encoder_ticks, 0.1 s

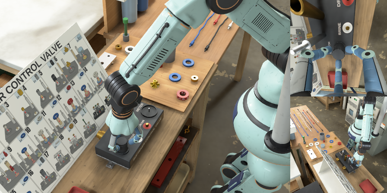R joints -49 37 98 -15 43 -86, 357 381 97, 8 -8 -99, -83 55 -11, 39, tips 0 -27 146, 24 14 147, -24 13 146. Torso joints 309. Base. Camera -49 1047 1067, 31 -63 -71, -89 -45 1
1488,2468,3158,1875,2540,1066,39,0,-27,146,24,14,147,-24,13,146,309,0,0,2048

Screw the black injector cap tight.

1487,2468,3159,1871,2539,760,39,0,-26,146,24,14,147,-23,13,147,309,0,0,2048
